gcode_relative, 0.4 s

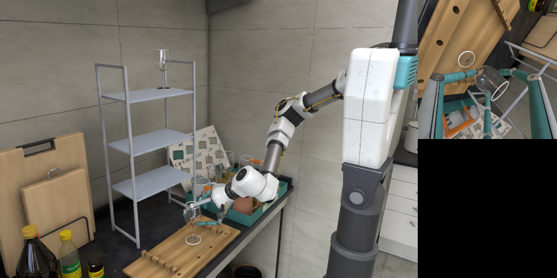R 533 80 125, 73 10 -67, 66 10 74, 61, tips 0 -36 199, 32 18 199, -32 19 199. Base. Camera -143 823 746, 60 -74 -31, -77 -63 1

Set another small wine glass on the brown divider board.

G91 G1 X0.7 Y0.1 Z-1.2 A0.0 B0.0 C0.0 S61.8
M100 (thumb) 0.0 -9.9 1.5
M100 (index) 16.2 6.7 3.1
M100 (middle) -16.8 5.9 3.1
